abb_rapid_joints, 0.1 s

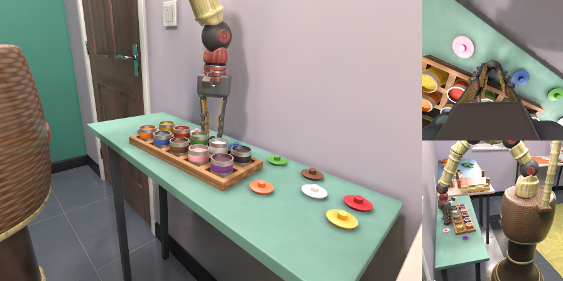R joints 8 36 39 77 0 27 -49, 617 -78 29, 0 0 -100, 66 -75 0, 28. Torso joints 330. Camera 184 -646 275, 56 75 -35, 81 -59 4
MoveAbsJ [7.6,36.4,38.8,77.3,0.0,27.4,-48.8], vmax, fine, tool0;
g_MoveTo 27.7;
Set_torso [329.8];

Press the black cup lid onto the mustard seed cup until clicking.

MoveAbsJ [7.5,36.4,38.8,77.3,-0.1,27.4,-48.7], vmax, fine, tool0;
g_MoveTo 9.8;
